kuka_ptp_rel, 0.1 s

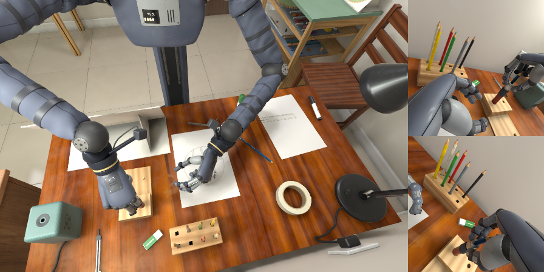R joints 95 31 -119 92 57 -39 63, 616 -101 126, 0 0 -100, 94 34 0, 12, tips 15 33 124, 24 60 125, 6 60 124, -11 43 56, -22 42 51. L joints 26 35 -50 96 55 -18 61, 552 24 102, 5 -90 -43, -100 -5 0, 33, tips 15 -23 124, 24 -71 125, 6 -71 125, -10 -40 66, -21 -39 60. Torso joints 690. Base. Camera 764 70 708, -50 7 -86, 9 100 3

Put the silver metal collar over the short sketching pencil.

R: PTP_REL {A1 1.36, A2 -0.40, A3 -2.24, A4 -1.34, A5 7.19, A6 4.34, A7 -9.97}
R: GRIP(0.2)
L: PTP_REL {A1 0.37, A2 -0.93, A3 -0.03, A4 -0.75, A5 -0.34, A6 -0.24, A7 0.02}
L: GRIP(34.0)
SET_torso({t1 -1.1})
